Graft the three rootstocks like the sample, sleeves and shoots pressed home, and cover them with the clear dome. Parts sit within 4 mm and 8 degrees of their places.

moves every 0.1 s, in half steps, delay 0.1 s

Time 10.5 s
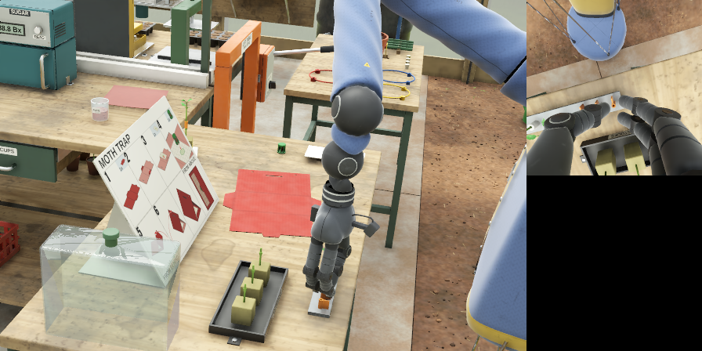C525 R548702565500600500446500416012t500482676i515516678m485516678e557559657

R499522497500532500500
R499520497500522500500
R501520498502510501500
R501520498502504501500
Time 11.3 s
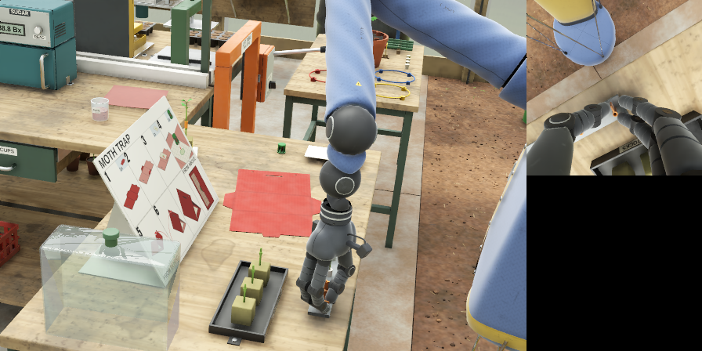C525 R548711565500600500428500430012t500482676i515516678m485516678e552566655

hold
Rt500503500i500496500m500496500
Rt500504500i500495500m500495500
Rt500504500i500495500m500495500
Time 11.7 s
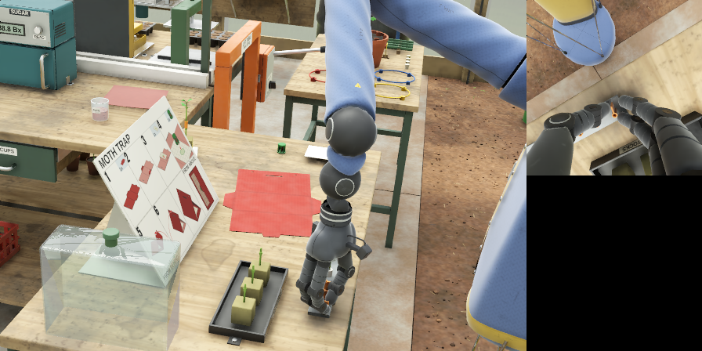C525 R548711565500600500428500430009t500483676i515515678m485515678e552567655

Rt500504500i500495500m500495500
Rt500504500i500495500m500499500
Rt500502501i500495500
Rt500502499i500498499m500496498
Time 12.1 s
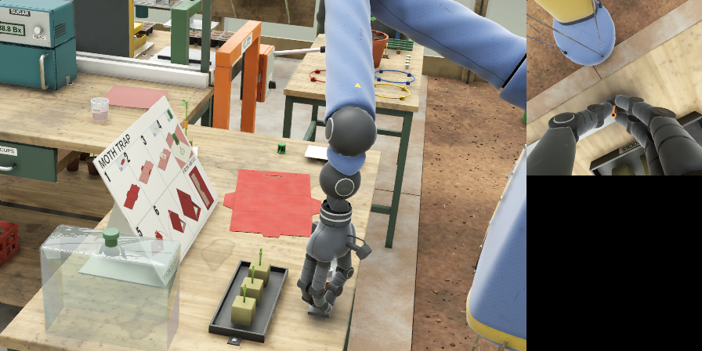C525 R548711565500600500428500430001t500487677i515510678m485512679e552567655

Rt500505497i500497498m500492497
hold
R501496498t500506497i500496498m500492497
R501492498t500506498m500493498
